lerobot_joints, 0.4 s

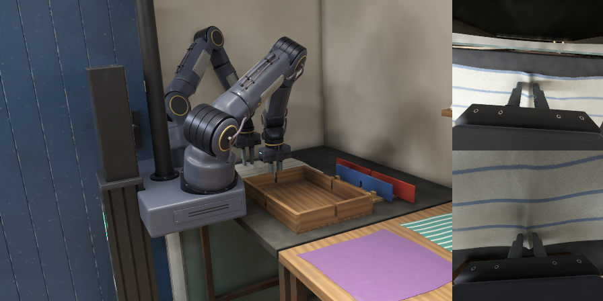R joints -26 70 16 89 -48 45 -14, 401 106 13, 0 0 -100, 100 -1 0, 20. L joints 16 41 -12 109 -27 25 88, 405 353 13, 0 0 -100, 100 -1 0, 23. Torso joints 551. Base. Camera -278 -1183 523, 35 90 -26, 92 -38 -8
{"right_j1.pos": -26.4, "right_j2.pos": 70.1, "right_j3.pos": 16.0, "right_j4.pos": 89.5, "right_j5.pos": -48.1, "right_j6.pos": 44.6, "right_j7.pos": -14.1, "right_grip.pos": 18, "left_j1.pos": 16.4, "left_j2.pos": 40.9, "left_j3.pos": -11.6, "left_j4.pos": 108.6, "left_j5.pos": -26.6, "left_j6.pos": 24.6, "left_j7.pos": 88.1, "left_grip.pos": 21, "t1.pos": 550.8, "forward.pos": 0.0, "left.pos": 0.0, "turn_left.pos": 0.0}

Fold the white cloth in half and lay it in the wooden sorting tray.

{"right_j1.pos": -26.4, "right_j2.pos": 70.4, "right_j3.pos": 15.8, "right_j4.pos": 89.5, "right_j5.pos": -48.2, "right_j6.pos": 44.3, "right_j7.pos": -14.0, "right_grip.pos": 5, "left_j1.pos": 16.7, "left_j2.pos": 41.2, "left_j3.pos": -11.5, "left_j4.pos": 108.4, "left_j5.pos": -26.5, "left_j6.pos": 24.5, "left_j7.pos": 87.9, "left_grip.pos": 7, "t1.pos": 550.2, "forward.pos": -0.1, "left.pos": 0.0, "turn_left.pos": 0.0}
